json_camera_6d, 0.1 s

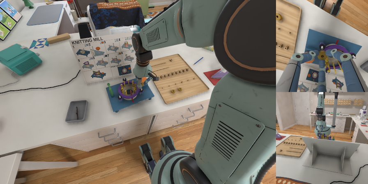R 21 -50 607, 0 56 83, -98 15 -11, 22, tips 0 -18 146, 17 10 147, -16 9 146. Camera 642, 0 -55 -83
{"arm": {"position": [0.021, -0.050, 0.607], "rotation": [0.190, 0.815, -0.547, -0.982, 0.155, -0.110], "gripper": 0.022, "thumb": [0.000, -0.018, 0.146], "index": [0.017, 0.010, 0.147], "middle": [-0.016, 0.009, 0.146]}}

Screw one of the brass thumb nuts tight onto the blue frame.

{"arm": {"position": [0.022, -0.040, 0.621], "rotation": [0.190, 0.815, -0.547, -0.982, 0.155, -0.110], "gripper": 0.006, "thumb": [0.000, -0.011, 0.143], "index": [0.006, 0.002, 0.141], "middle": [-0.007, 0.006, 0.143]}}
